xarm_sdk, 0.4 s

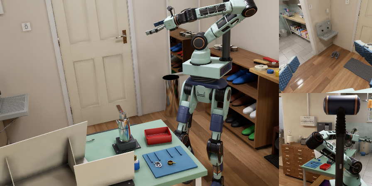R 276 -227 476, 17 -94 -29, -96 -22 16, 138. Base. Camera 1892 911 838, -73 -57 -37, -59 80 -8
arm.set_servo_cartesian([276.0, -227.2, 476.3, 151.6, -70.7, -50.1])
arm.set_gripper_position(850)
base.move(0.0, 0.0, 0.0)

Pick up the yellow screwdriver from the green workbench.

arm.set_servo_cartesian([275.3, -227.6, 476.0, 151.7, -70.7, -50.2])
base.move(-6.5, -41.2, 2.4)
